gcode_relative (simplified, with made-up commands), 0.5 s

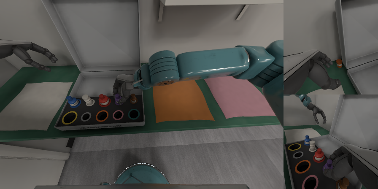R 447 92 57, -29 41 -86, 85 52 -3, 19, tips 15 28 124, 22 62 125, 4 63 125. L 583 393 122, 8 -49 -87, -99 -17 0, 53, tips 15 -13 124, 21 -81 125, 4 -81 126. Base. Camera 235 0 374, 59 0 -81, 0 -100 0

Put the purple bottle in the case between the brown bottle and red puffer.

T1 G91 G1 X0.0 Y0.0 Z0.0 A0.0 B0.0 C0.0 S25.3
T1 M100 (thumb) -1.1 -13.9 2.9
T1 M100 (index) 0.8 8.9 2.0
T1 M100 (middle) -0.3 6.3 1.2
T2 G91 G1 X0.0 Y0.0 Z0.0 A0.0 B0.0 C0.0 S53.5
